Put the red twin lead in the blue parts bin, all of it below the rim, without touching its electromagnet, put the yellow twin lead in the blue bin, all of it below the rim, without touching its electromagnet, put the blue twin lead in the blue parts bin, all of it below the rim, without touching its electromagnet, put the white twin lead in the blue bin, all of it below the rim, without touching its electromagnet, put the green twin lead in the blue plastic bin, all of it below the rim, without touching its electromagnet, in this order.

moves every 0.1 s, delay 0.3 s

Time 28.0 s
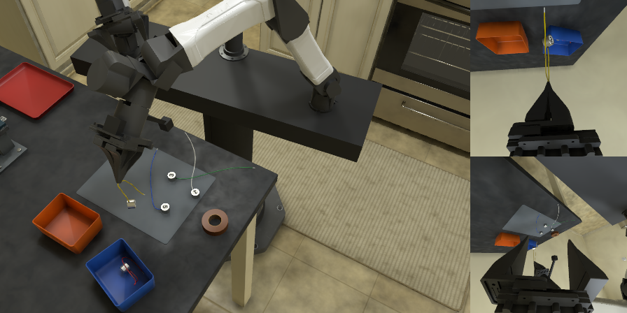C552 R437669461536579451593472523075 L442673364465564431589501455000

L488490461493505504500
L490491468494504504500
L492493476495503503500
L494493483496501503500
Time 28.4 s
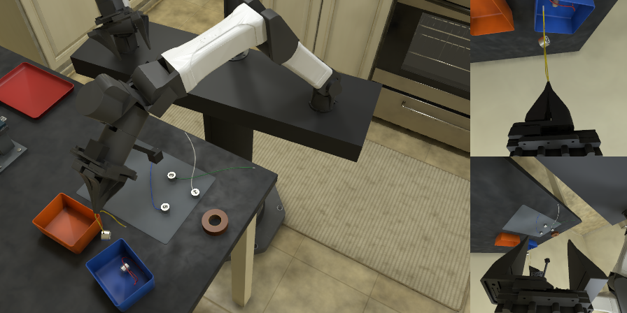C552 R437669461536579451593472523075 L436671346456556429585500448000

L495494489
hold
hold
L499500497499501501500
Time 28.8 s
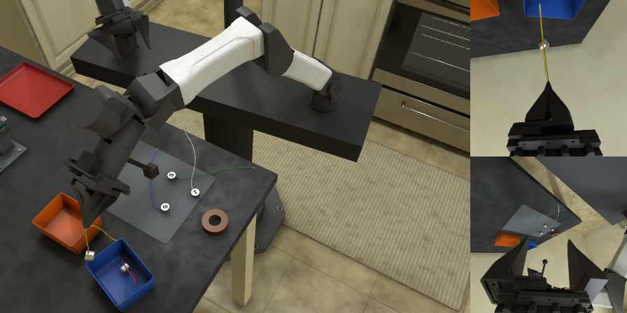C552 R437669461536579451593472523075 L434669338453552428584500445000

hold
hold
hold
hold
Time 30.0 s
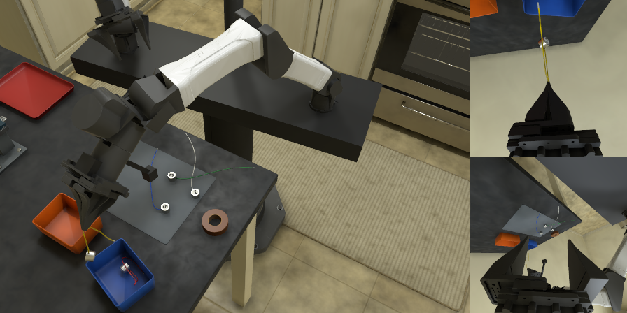C552 R437669461536579451593472523075 L433668338452551428583500445000

hold
hold
hold
hold
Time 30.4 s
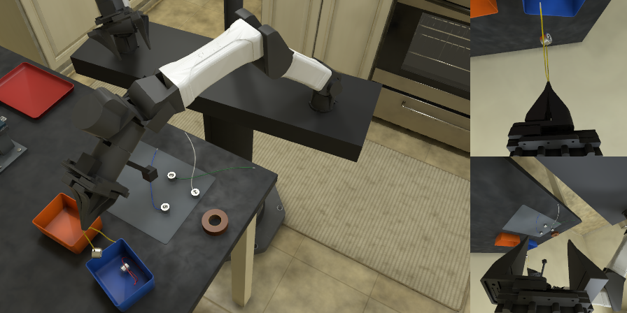C552 R437669461536579451593472523075 L433668338452551428583500445000

hold
hold
hold
hold
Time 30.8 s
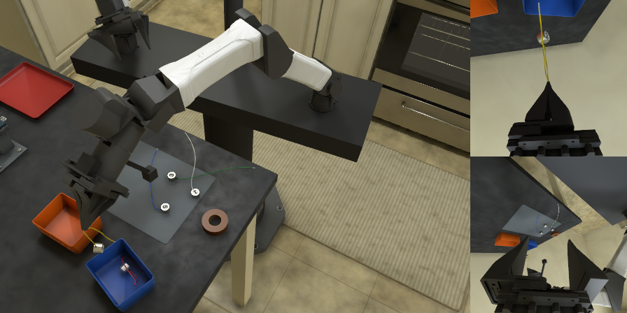C552 R437669461536579451593472523075 L433668338452551428583500445000

hold
hold
hold
hold
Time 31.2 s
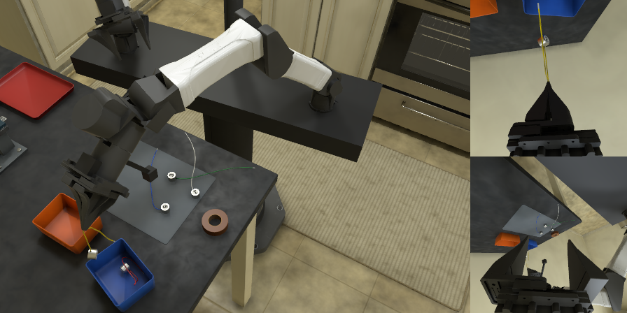C552 R437669461536579451593472523075 L433668338452551428583500445000

hold
hold
hold
hold
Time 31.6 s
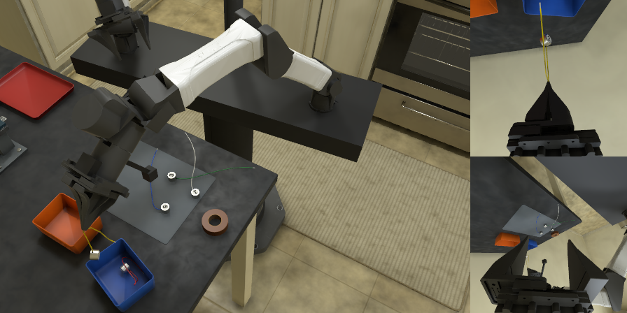C552 R437669461536579451593472523075 L433668338452551428583500445000

hold
hold
hold
hold
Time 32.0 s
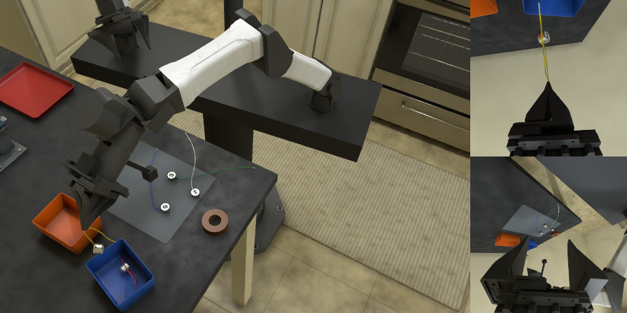C552 R437669461536579451593472523075 L433668338452551428583500445000

hold
hold
hold
hold
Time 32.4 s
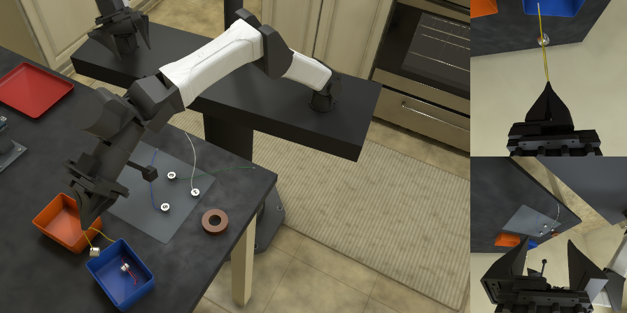C552 R437669461536579451593472523075 L433668338452551428583500445000

hold
hold
hold
hold
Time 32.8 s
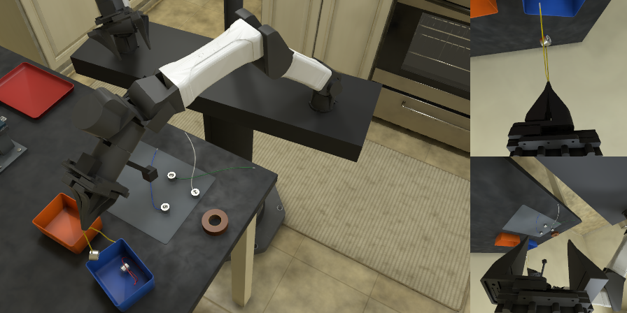C552 R437669461536579451593472523075 L433668338452551428583500445000

hold
hold
hold
hold
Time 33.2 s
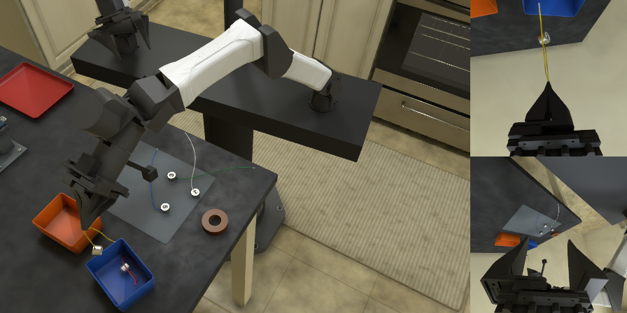C552 R437669461536579451593472523075 L433668338452551428583500445000

hold
hold
hold
hold
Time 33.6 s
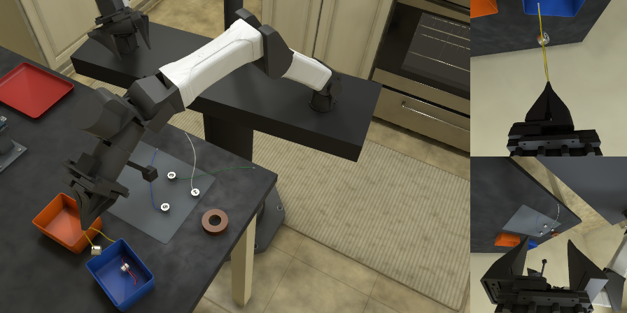C552 R437669461536579451593472523075 L433668338452551428583500445000

hold
hold
hold
hold
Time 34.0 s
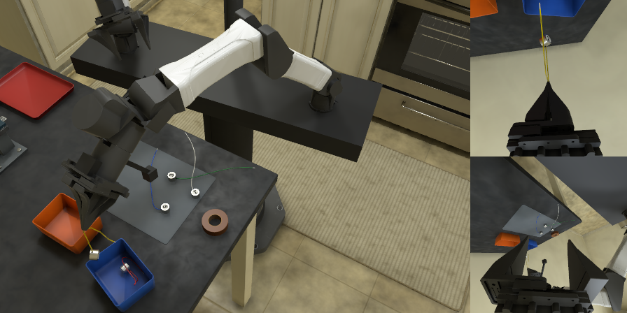C552 R437669461536579451593472523075 L433668338452551428583500445000

hold
L500501498
L499503497
L499507497
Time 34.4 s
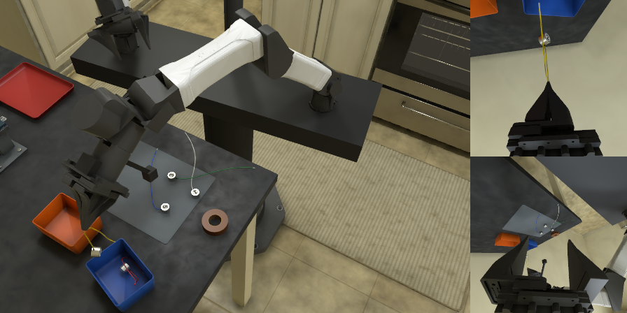C552 R437669461536579451593472523075 L433668338452551428583500445000

L500510498498500501500
L501516499
L504521502500500499500
L505523509502500498500
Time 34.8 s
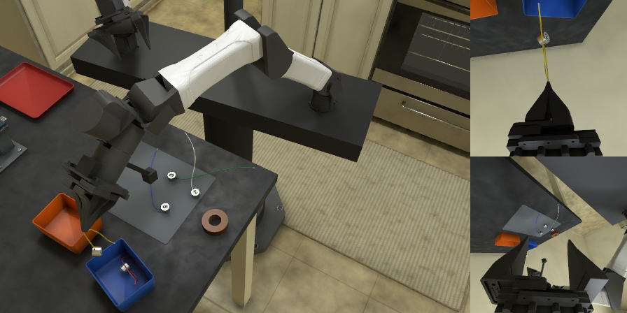C552 R437669461536579451593472523075 L433670338452550428583500445000

L506522514503500499500
L506523519504500498500
L504522520504500498500
L501522517505500497500
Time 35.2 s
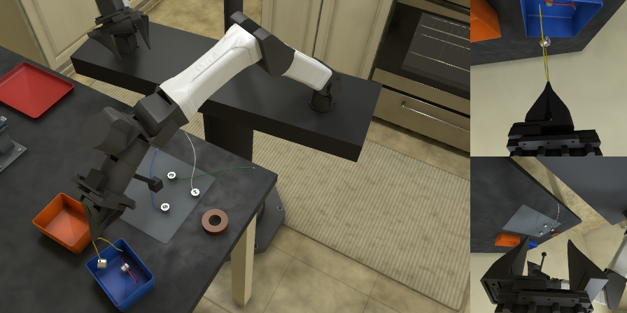C552 R437669461536579451593472523075 L434681340453553429583499445000

L501523511506500496500
L503521500507500496500
L506521490507500496500
L510520480507500496500
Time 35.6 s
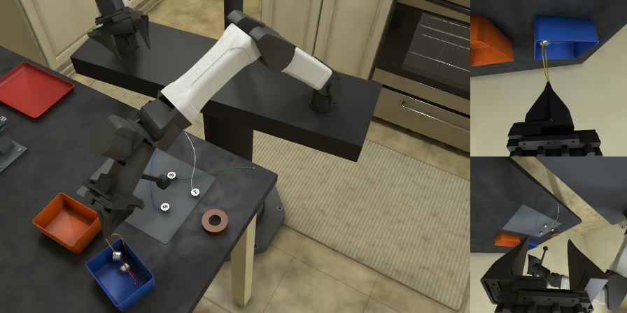C552 R437669461536579451593472523075 L436691346456560433583500445000

L517520470506499496500
L520520466505499497500
L520522467504500498500
L514524475503500498500
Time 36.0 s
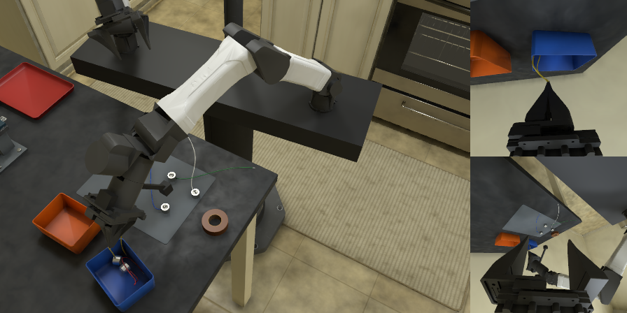C552 R437669461536579451593472523075 L439698342459568439583500444000

L509526483
L505522489501500500500
L501518496
L501516500501501499500
